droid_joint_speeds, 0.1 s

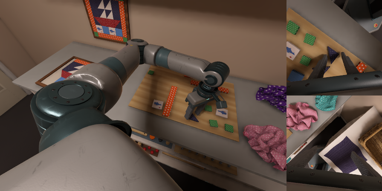R joints 105 68 -80 123 -72 106 -102, 452 -366 274, 0 0 -100, -32 -95 0, 128. L joints 70 41 -78 122 77 -97 -26, 496 172 39, 0 0 -100, -97 25 1, 52. Torso joints 662. Base. Head 52 50. Camera 102 60 582, 39 51 -77, 79 -61 0

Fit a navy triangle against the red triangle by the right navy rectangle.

[0.00, 0.00, 0.00, 0.00, 0.00, 0.00, 0.00, 0.00, -0.02, 0.01, -0.01, -0.02, -0.03, 0.02, -0.03, 0.59, 0.000, 0.000, 0.000, 0.00, 0.00, 0.00]
